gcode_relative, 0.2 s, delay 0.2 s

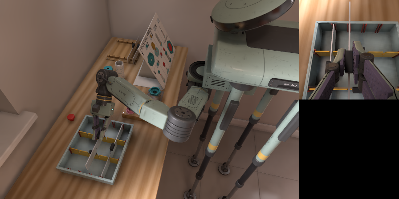R 611 330 134, 0 69 -73, 100 0 0, 11. Base. Camera 289 761 910, 16 -65 -74, -97 -24 0

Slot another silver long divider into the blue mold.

G91 G1 X0.1 Y-0.2 Z-12.1 A0.0 B0.0 C0.0 S0.2
